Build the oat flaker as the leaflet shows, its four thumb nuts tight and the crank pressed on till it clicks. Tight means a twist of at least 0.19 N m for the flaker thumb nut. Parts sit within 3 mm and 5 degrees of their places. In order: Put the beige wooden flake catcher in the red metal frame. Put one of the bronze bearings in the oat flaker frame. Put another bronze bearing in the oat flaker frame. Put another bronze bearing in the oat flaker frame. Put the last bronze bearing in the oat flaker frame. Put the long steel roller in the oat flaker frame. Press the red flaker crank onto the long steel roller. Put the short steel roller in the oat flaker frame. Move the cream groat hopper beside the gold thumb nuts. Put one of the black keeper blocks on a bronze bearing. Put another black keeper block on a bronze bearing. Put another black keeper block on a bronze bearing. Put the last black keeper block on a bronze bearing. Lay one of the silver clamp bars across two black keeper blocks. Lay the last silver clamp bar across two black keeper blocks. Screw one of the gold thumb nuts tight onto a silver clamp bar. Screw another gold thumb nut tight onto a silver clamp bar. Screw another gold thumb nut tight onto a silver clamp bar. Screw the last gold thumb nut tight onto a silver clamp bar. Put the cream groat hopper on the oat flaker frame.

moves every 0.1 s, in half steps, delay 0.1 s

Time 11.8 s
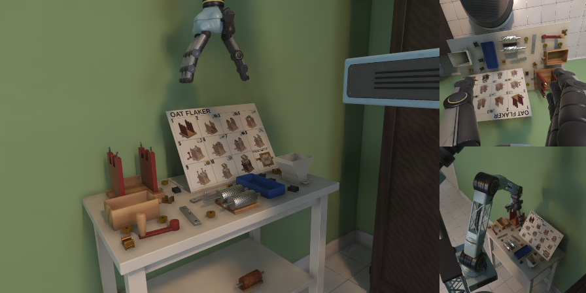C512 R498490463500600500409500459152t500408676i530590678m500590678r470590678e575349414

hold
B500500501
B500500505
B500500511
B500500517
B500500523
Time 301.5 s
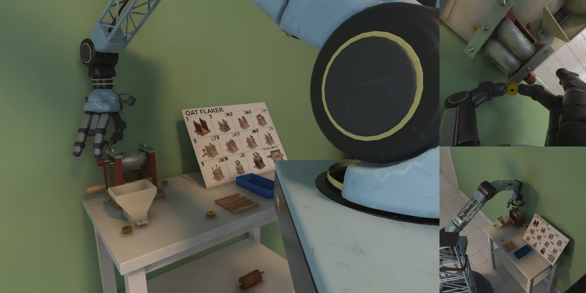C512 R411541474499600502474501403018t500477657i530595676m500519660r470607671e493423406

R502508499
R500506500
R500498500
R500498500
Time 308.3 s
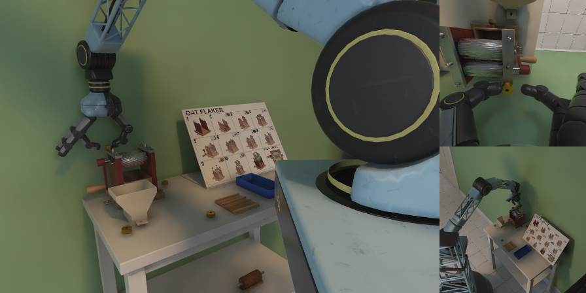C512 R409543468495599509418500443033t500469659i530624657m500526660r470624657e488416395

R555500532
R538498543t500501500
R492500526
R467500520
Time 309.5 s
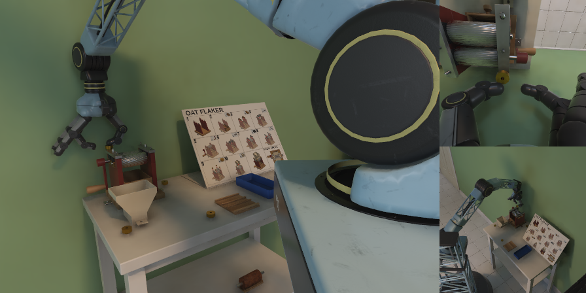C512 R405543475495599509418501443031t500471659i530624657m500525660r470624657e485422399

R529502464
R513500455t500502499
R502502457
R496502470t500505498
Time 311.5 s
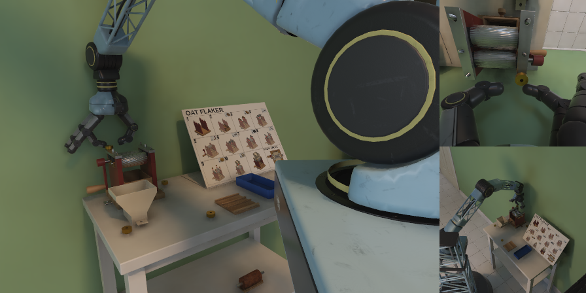C512 R408543480495600508418500443032t500471658i530624657m500526660r470624657e485423401

R490500468
R526496482m500501501
R535500472
R520500460t500502499
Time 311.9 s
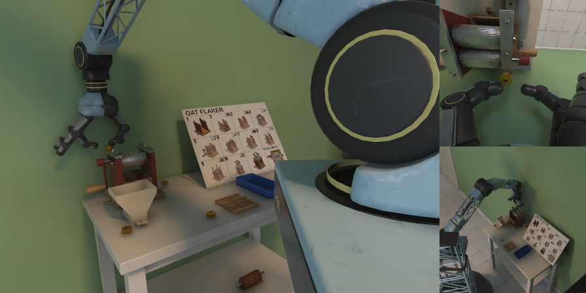C512 R407543474495600508418501443032t500470658i530624657m500525660r470624657e486419398

R508500455t500503499
R519502477
R547500516t500506498
R550500540t500503499
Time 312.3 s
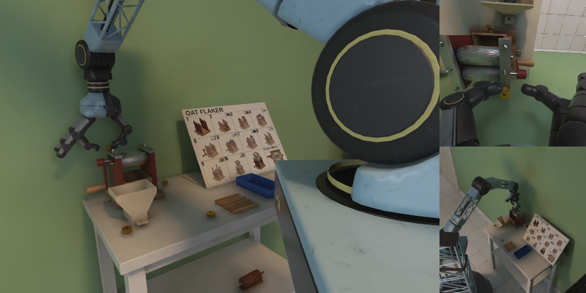C512 R413543470495599509418501443031t500472658i530624657m500526660r470624657e490415396

R512500532t500501500
R476500519t500499501
R467500527t500499500
R480502536t500499500m500498499
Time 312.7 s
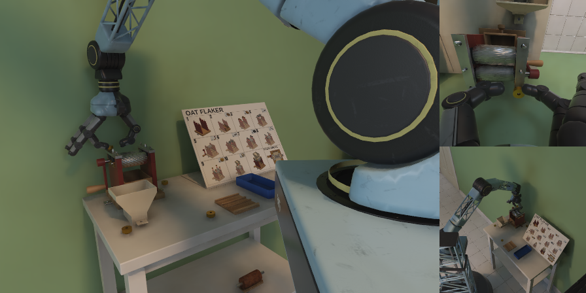C512 R412543475495600508418500443032t500472658i530624657m500528661r470624657e489418399

R493500539m500497499
R482502520m500496499
R447502485m500495499
R444500461m500498499
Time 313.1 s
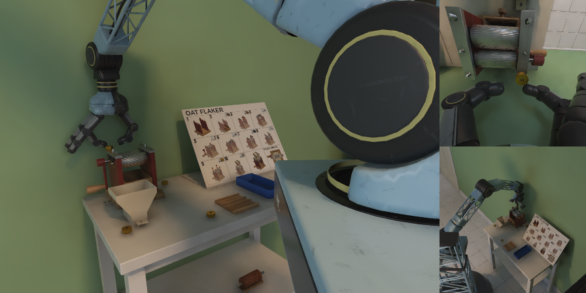C512 R406543479495600508418500443030t500472658i530624657m500526660r470624657e485423401

R489500467
R528498481m500501500
R535502472
R519502458
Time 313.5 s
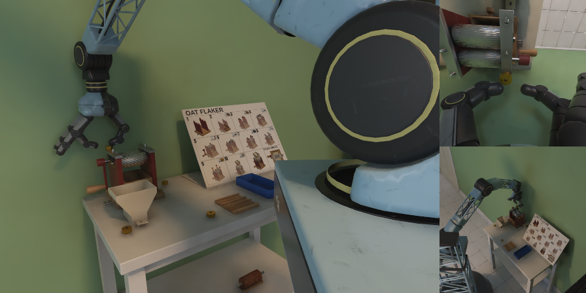C512 R407543474495600508418501443032t500470658i530624657m500525659r470624657e486419398

R505500455t500502499
R518502475t500504498
R550500517t500506498
R551500542t500503499
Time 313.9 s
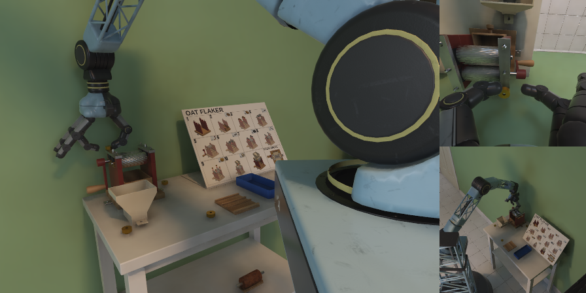C512 R411543468495599509418501443032t500471658i530624657m500526660r470624657e490415396

R512500532t500501500
R476500519
R469498526
R482502536t500499500
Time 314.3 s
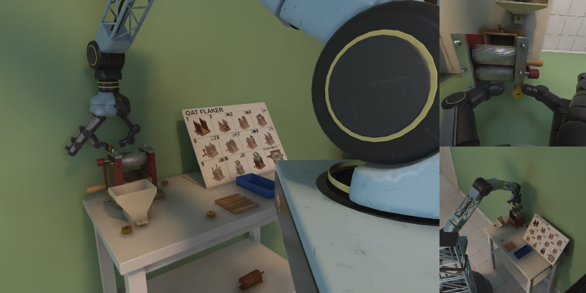C512 R412543475495600508418500443032t500472658i530624657m500528660r470624657e489418399

R493500539
R490502527m500496500
R477502500m500495499
R477500474
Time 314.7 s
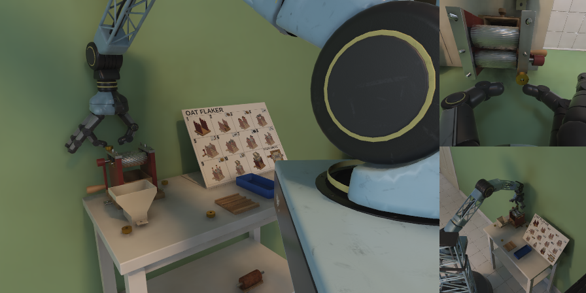C512 R409543480495600508418500443031t500472657i530624657m500526660r470624657e487422401

R501498462m500500499
R517500471499480498500m500499500
R512500486495446496500t500502500i500498502m500496499r500498502
R503504498493422492500t500501500i500501500m500500501r500500499
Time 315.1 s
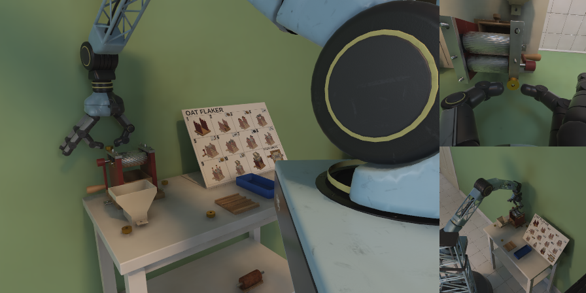C512 R410543474495600506430501429029t500472658i530624657m500524660r470624657e489420401

R501506502494414490500
R500502500494414490500t500501500m500500501
R500502500496434493500t500504500m500495500
R499502503498462497500t500505500
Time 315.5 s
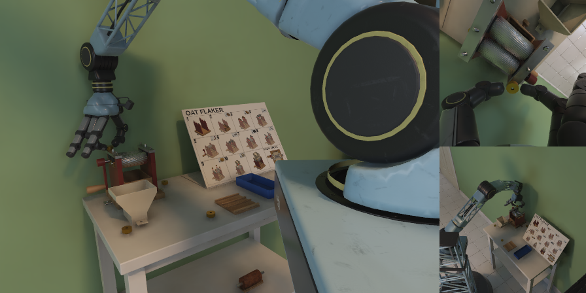C512 R410544474500600500483500401027t500473658i530624658m500523660r470620661e492425408

R500500500500484500500t500505500m500495500
R500498500500496500500t500504500i500501499m500501500
R501498502500500500500t500500499m500497498
Rt500506496i500498501m500486492r500503498
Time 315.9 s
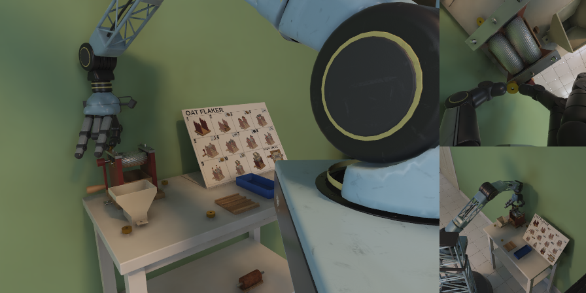C512 R410544474501600500491500400021t500477658i530624658m500521661r470619662e492426408

Rt500511493i500495504m500476486r500499501
R500500500500504500500t500515492i500492507m500473484r500495504
R501500502500508500500i500493505r500491507
R501498502500526500500t500515492i500494504m500473484r500491506
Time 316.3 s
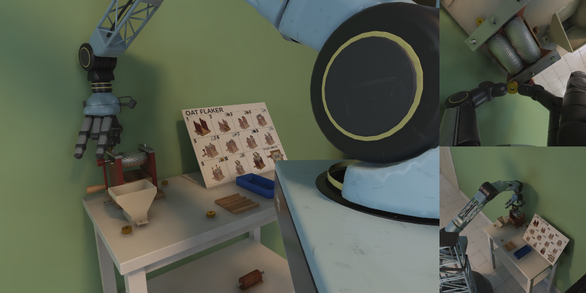C512 R410544474501600500489500401017t500478657i530615665m500519659r470617663e492426408

R501500502500546500500i500495503r500493505
R500500500500556500500i500492505r500494504
R500500500500558500500i500492505r500492505
R500500500500558500500i500492504r500495503
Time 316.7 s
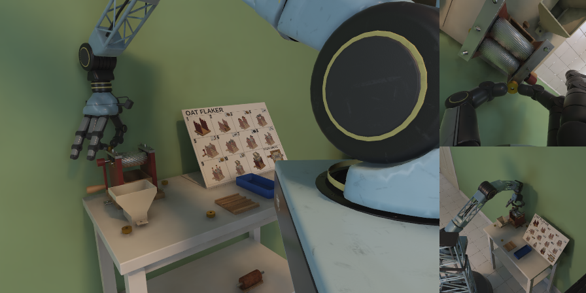C512 R410544474501600500452500412017t500478657i530606671m500519660r470607671e489425405

R500500500500558500500
R500500500500558500500i500496502r500497501
R500500500500558500500i500494503
R500500500500558500500r500496502
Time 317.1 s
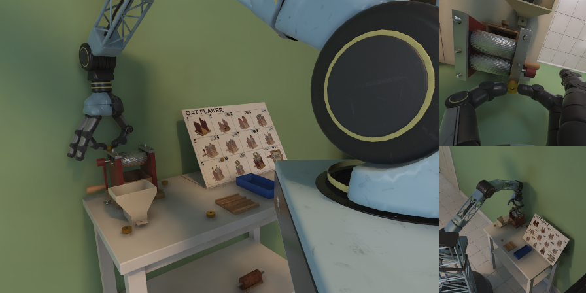C512 R410544474500600500422500437017t500478657i530600674m500519660r470602673e485424402

R500500500500556500500r500495502
R500500500500536500500
R501500502500514500500i500498500m500474484r500496502
Rt500511494i500497501m500479488r500495502
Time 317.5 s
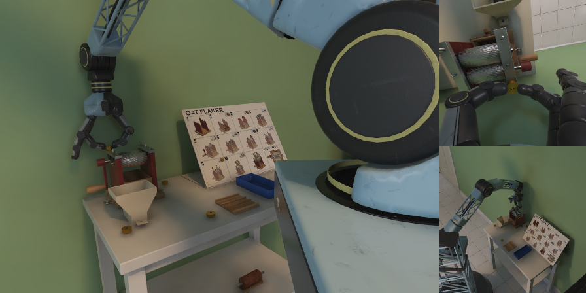C512 R410544474500600500406500466017t500478657i530595676m500519660r470597675e483424400

Rt500513493i500499500m500476486r500497501
Rt500512494m500478488
R500500500500494500500t500505498m500490496r500502499
R500500500500486500500t500499500m500499500
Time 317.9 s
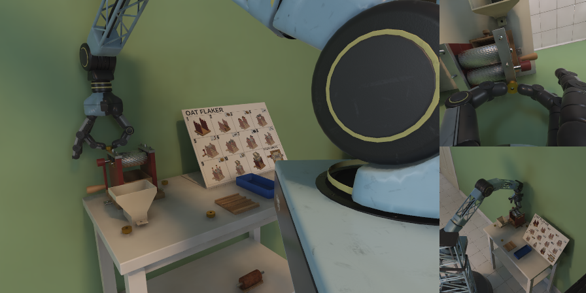C512 R410544474500600500406500465017t500478657i530593677m500519660r470594676e483424400

R501502502500480500500m500501500
R501502502500474500500t500499500
R502502499500456500500t500499500m500501499r500501500
R502500499500436500500t500497500m500502500
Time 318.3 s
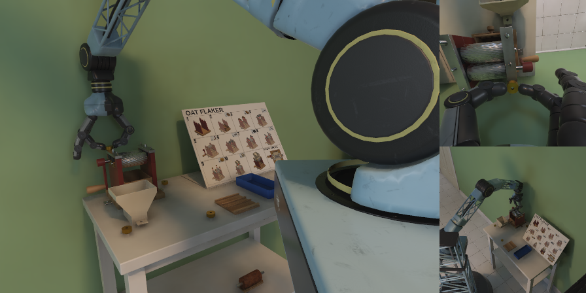C512 R410544474501600500417500444020t500477657i530594676m500521660r470596676e485424402

R502500499500426500500t500494500i500507497m500505499r500507497
R501500502500424500500i500519490r500516491e526506524
R500500500500424500500t500497501i500520489m500504500r500520488
R500500500500426500500i500519488m500501500r500519487
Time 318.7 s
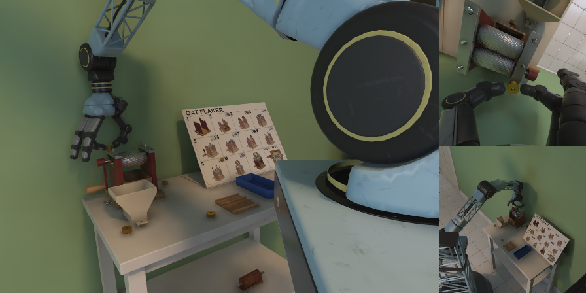C512 R410544474501600500461500408030t500472657i530609669m500525660r470610668e490425406

R500502500500446500500t500501501i500514489r500513490
R500500500500472500500t500503500i500511491r500509492
R500498500500486500500t500506500m500496500
R500498500500492500500m500495500
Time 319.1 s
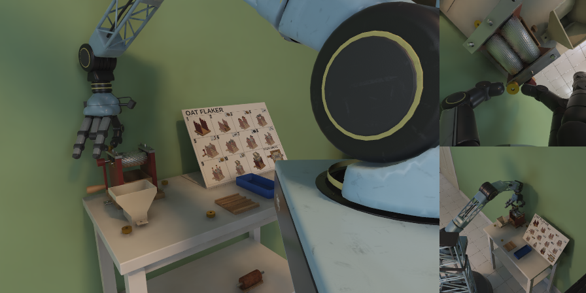C512 R410544474501600500489500401027t500474658i530624658m500525660r470623658e492426408

R500500500500496500500
Rt500503500m500495500
Rm500501500
Rt500499499m500497499r500499501
Rt500506496i500495504m500487493r500495504
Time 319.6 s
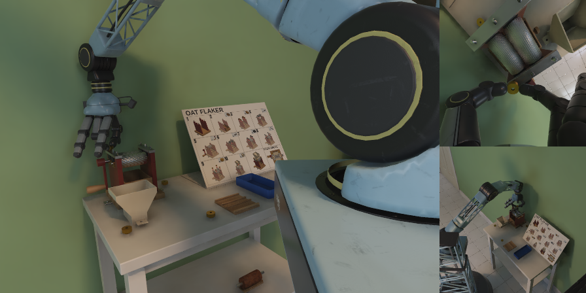C512 R410544474501600500491500400021t500478658i530625657m500522660r470625657e492426409

R500500500500502500500t500512493i500493506m500477487r500493506
R500500500501508502500t500515491i500493506m500474484r500492506
R500500500501518502500t500516491i500492506m500474485r500492506
R500498500500528500500i500492506r500492506
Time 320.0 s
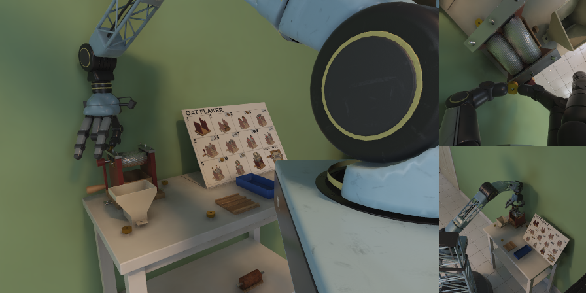C512 R410544474500600501484501401017t500479657i530617663m500519659r470616663e492426408

R500500500499534498500i500492506r500492505
R500500500500536500500i500492505r500492505
R500500500500538500500i500492505r500492505
R500500500500538500500i500492505r500492505
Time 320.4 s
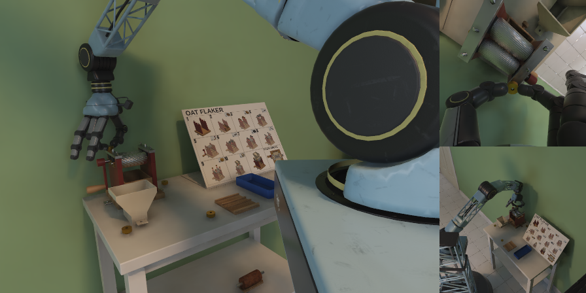C512 R410544474501600500458501409016t500479657i530607670m500519659r470607670e490425406

R500500500500536500500i500492504r500492504
R500500500500534500500i500494503r500492504
R498500501500528500500i500496502r500493504
R498500501500520500500i500496502
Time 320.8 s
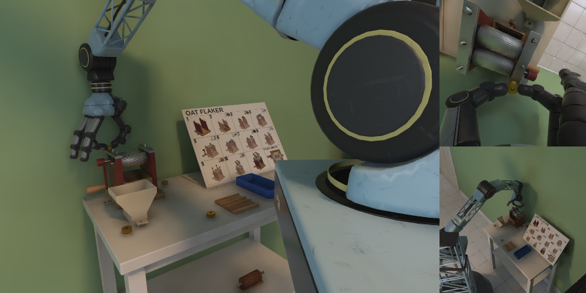C512 R410544474501600500438501422016t500479657i530599674m500519659r470598675e488425404

R500500500500514500500
R500500500500494500500
hold
hold
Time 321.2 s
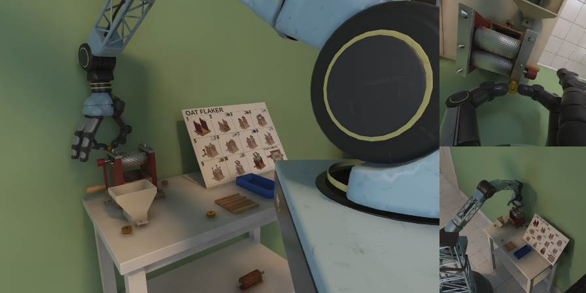C512 R410544474501600500437501422016t500479657i530596676m500519659r470595676e488425404

Ri500498500
hold
Rt500508496i500499500m500486493
R500498500t500499500i500502500m500499500
Rm500501500
Rt500499500
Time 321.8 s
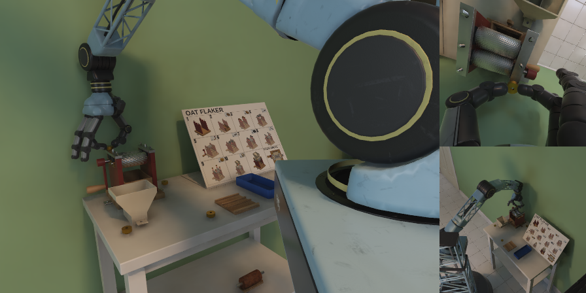C512 R410544474501600500437501422019t500477657i530596676m500520660r470595676e488424404

Rt500499500
Rt500499500m500501500
Rt500495500i500502499m500505500r500502499
Rt500493501i500514492m500507500r500515492
Ri500521487m500505500r500522487
Rt500497500i500520487r500522486
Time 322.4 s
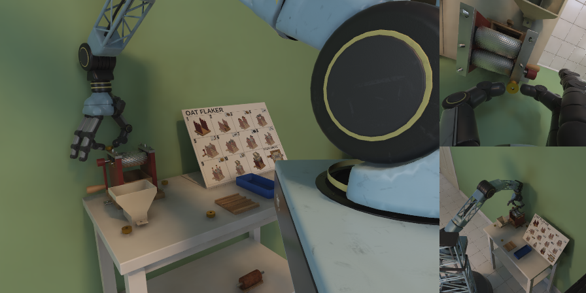C512 R410544474501600500437501422031t500472658i530611668m500526660r470611668e488424404

Rt500501500i500514490m500499500r500514490
R500500500500496500500t500501500i500509492r500509492
R500500500500494500500i500506495r500505495
R500500500500492500500i500503497r500504496
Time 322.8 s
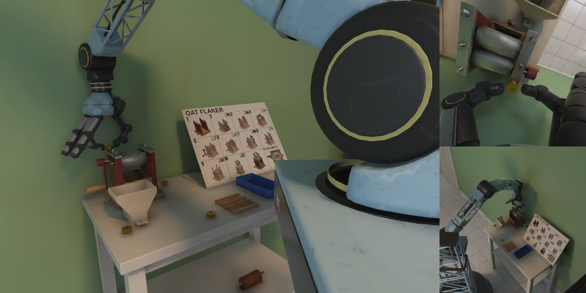C512 R410544474501600500440501420029t500472658i530621660m500525660r470622659e488425404

R500500500500484500500i500505496
R500500500500464500500i500503497
R501502502500448500500
R500504500498442501500
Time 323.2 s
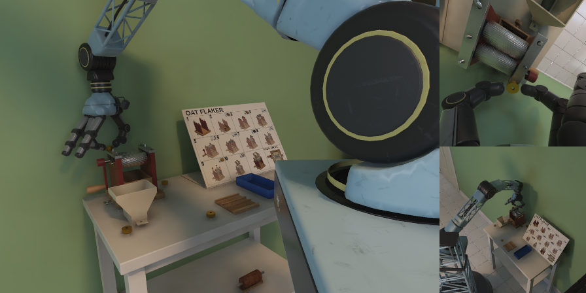C512 R410544474501600500461501408029t500472658i530624657m500525660r470624657e490425406

R500504500498450501500
R500500500501468502500
R502498499501482502500t500503500m500498500
R502498499500490500500t500505500m500496500
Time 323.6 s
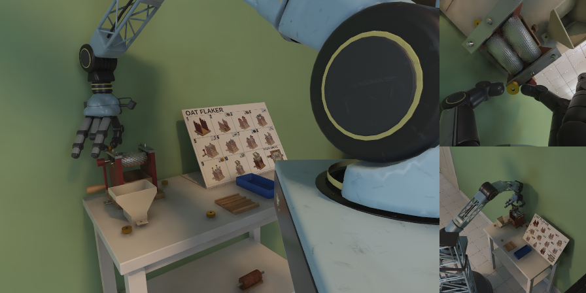C512 R410544474500600500489500401028t500473658i530625657m500524660r470624657e492426408

R500500500500494500500m500496500
R498500501500496500500t500504500m500496500
Rt500503500m500499500
R500500500t500502498i500498502m500493497r500499502
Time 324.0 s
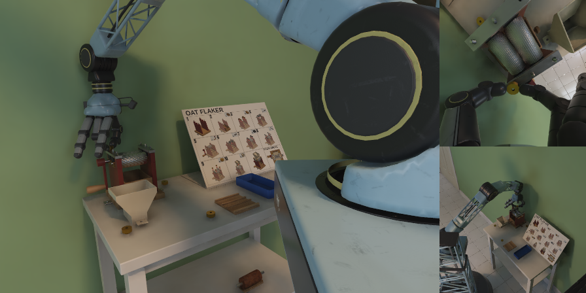C512 R410544474500600500491500400021t500477658i530625657m500522660r470624657e492426409

Rt500508495i500493506m500483491r500495504
R499500498500502500500t500514491m500474484r500493506
R500498500500506500500i500492506m500475485r500492506
R500498500500512500500t500516492i500492506m500474485r500492506
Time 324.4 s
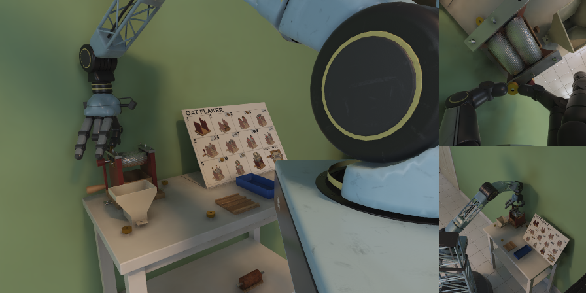C512 R410545474500600500488500401017t500479656i530617663m500519658r470617663e492426409

R500498500500524500500i500492506r500492506
R500498500500534500500i500492505r500492505
R498498501500536500500i500492505r500492505
R498500501500534500500i500492505r500492505
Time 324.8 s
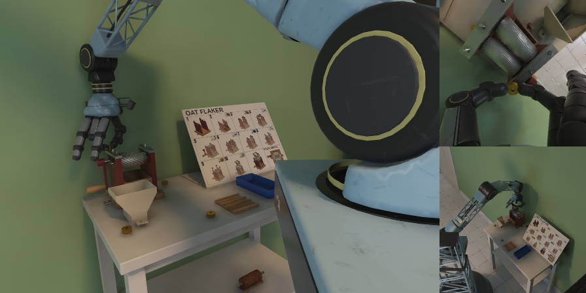C512 R411544474500600500469501405017t500479657i530608669m500519659r470608669e491425407

R496500500500524500500i500492505r500492505
R494500501500516500500t500514492i500492505r500492505
R495500503499514498500i500494503r500492504
R497500502499514498500
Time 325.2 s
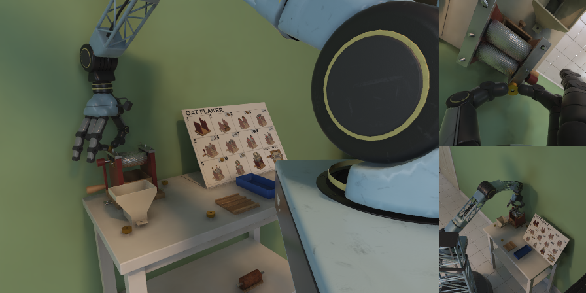C512 R411544474501600501454501411016t500480657i530598675m500519659r470598675e489425405

R497500502498514501500
R497500502498512501500i500498501r500497501
R497500502500512500500
R497500502500514500500
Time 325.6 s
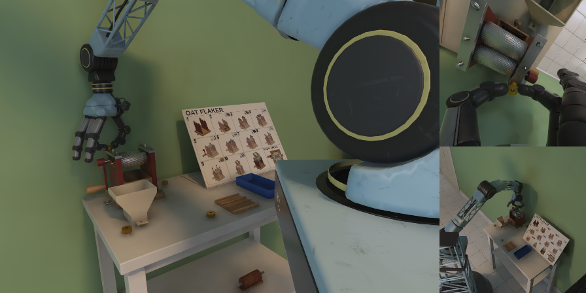C512 R410544474500600501448501415016t500480657i530597676m500519659r470595676e489424405

R497500502499514498500
R498500501499512498500
R498500501500512500500
R498500501500516500500
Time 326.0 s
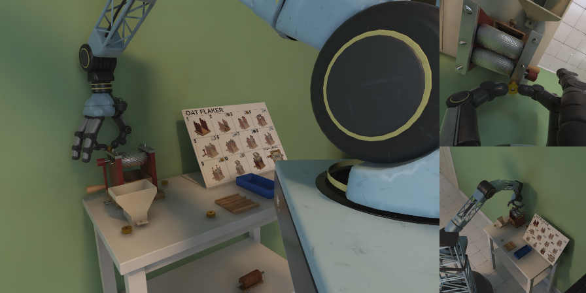C512 R410544474500600501439501421016t500480657i530596676m500519659r470594676e488425404

R498500501500526500500
R500500500500530500500
R500500500498524501500
R500500500498516501500
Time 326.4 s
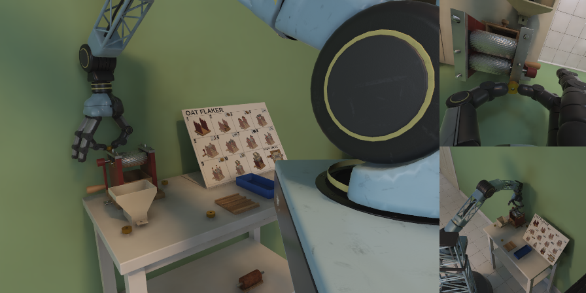C512 R410544474500600500427500432016t500480657i530596676m500519659r470594676e486424403

R500500500502494499500
hold
hold
hold
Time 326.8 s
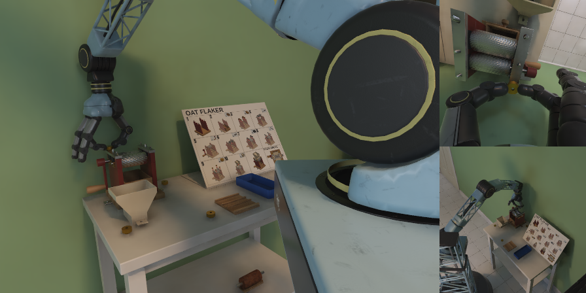C512 R410544474501600501429501430016t500480657i530596676m500519659r470594676e486424403

hold
R500498500t500508496i500499500m500485493
Rt500501500i500499500m500498500
Rt500499500i500501500m500500501
Ri500501500m500500499
Rt500499499m500500499
Rm500500499
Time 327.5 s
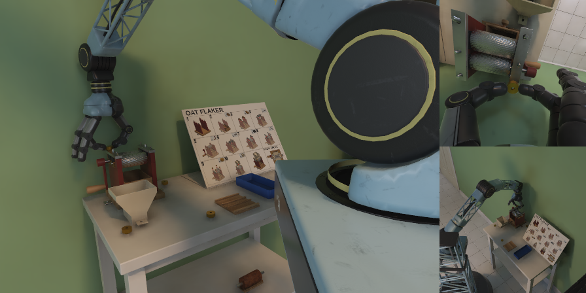C512 R410544474501600501429501430020t500478657i530596676m500521660r470594676e486424403

Rt500495500m500503500
Rt500493501i500514492m500506500r500514493
Ri500521487m500506500r500517491
Rt500497500i500520487m500503500r500521488
R500490500t500499500i500514489r500518488
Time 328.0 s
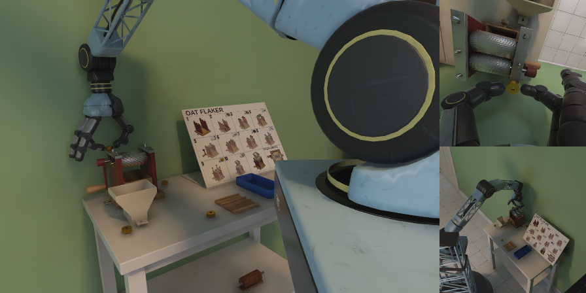C512 R410544474501600501428501430032t500472658i530614666m500527660r470610668e486424403

R500474500i500510492r500513490
R506456494500504500500r500508493
R518440484498510501500i500505496
R541440468497518499500
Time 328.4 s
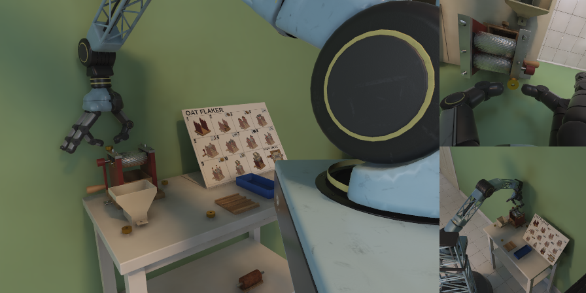C512 R412535473500600501426501433032t500471657i530624658m500527660r470623658e489419400

R572454449496530498500
R590472436495542496500
R599488431492550495500
R600504433491554496500
